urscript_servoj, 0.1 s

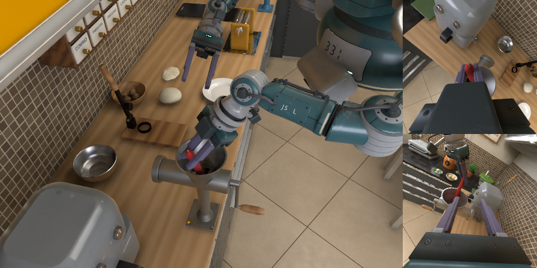R joints 107 95 -122 121 -35 20 -91, 378 -212 420, 66 68 -34, 75 -56 34, 50. L joints 83 6 -81 69 62 -67 68, 495 -43 355, 48 -26 -84, -2 -96 29, 17. Torso joints 839. Camera 684 394 913, -32 -63 -71, -87 50 -5
servoj([1.8719, 1.6632, -2.1262, 2.1051, -0.6024, 0.3496, -1.5810]) # right
rq_move(96) # right
servoj([1.4427, 0.1069, -1.4179, 1.1984, 1.0770, -1.1726, 1.1868]) # left
rq_move(202) # left
set_torso([0.839])

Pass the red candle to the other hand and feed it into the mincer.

servoj([1.4359, 0.1070, -1.4203, 1.1977, 1.0718, -1.1668, 1.1883]) # left
rq_move(251) # left
